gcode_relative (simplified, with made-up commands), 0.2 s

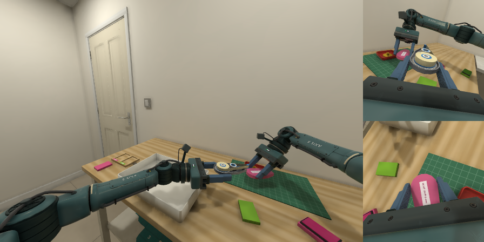R 553 -389 71, 5 64 -77, 100 -7 0, 59. L 484 -209 133, -9 -100 0, -100 9 -2, 59. Base. Camera 122 -12 389, 97 -13 -19, -13 -99 0

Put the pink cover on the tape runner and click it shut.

T1 G91 G1 X-7.8 Y20.7 Z48.8 A0.0 B-0.1 C-0.3 S49.0
T2 G91 G1 X0.0 Y0.0 Z0.0 A0.0 B0.0 C0.0 S49.0
